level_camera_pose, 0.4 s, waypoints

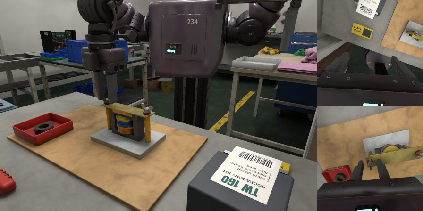R -132 173 508, 0 100 0, 78 0 -63, 34. L 179 37 430, 0 100 0, -94 0 34, 110. Base. Camera 288, 0 36 93, 100 1 0
R467543377500600500578500437034 L545509357500600500406500534110 B500500500

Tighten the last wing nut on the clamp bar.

R467543377500600500578500437000
